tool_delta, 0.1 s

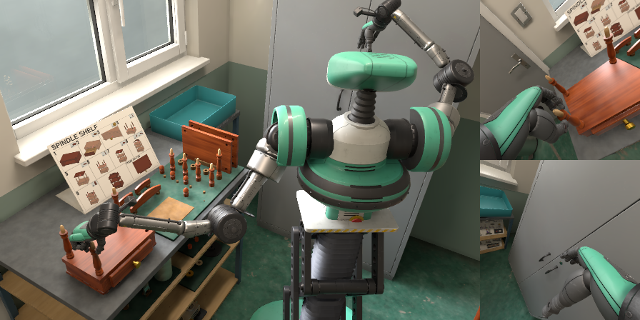R 510 541 1569, 0 100 0, -4 0 100, 96, tips 15 -12 123, 21 106 124, 4 106 125, -13 107 122, -28 104 102. L -401 911 838, -3 100 3, 87 4 -49, 20, tips 16 -33 122, 24 -69 124, 4 -65 123, -10 -40 66, -22 -39 60. Base. Camera 1112, 2 57 82, 100 -3 0

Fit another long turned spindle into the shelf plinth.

R500500500 L500499488500500500504t500502500i500497500m500498500r500500500l500500499 B500500500
